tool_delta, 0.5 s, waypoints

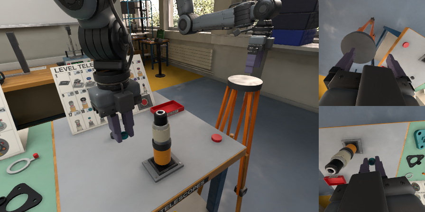R -96 237 305, 0 100 -1, -77 0 -64, 21. L 383 194 663, 0 100 0, -68 0 -74, 94. Base. Camera 1272, -2 48 88, 100 4 0

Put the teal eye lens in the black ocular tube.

R506403444500498502497 L500500499 B500500500
